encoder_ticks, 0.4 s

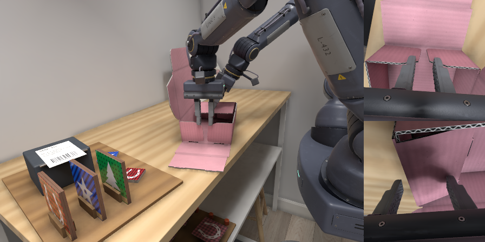R joints 6 20 30 117 -62 37 54, 478 -121 77, 49 8 -87, -15 99 0, 64. L joints -4 30 24 97 -32 68 -39, 445 91 78, 1 0 -100, 99 15 1, 25. Torso joints 436. Base. Camera 227 693 303, 42 -85 -33, -91 -42 -6
2117,2274,2384,3378,1344,2468,2666,64,1997,2390,2326,3154,1679,2820,1606,25,436,0,0,2048

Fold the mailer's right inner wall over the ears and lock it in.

2107,2296,2364,3384,1303,2450,2704,43,2000,2399,2322,3159,1675,2812,1606,27,435,0,0,2048
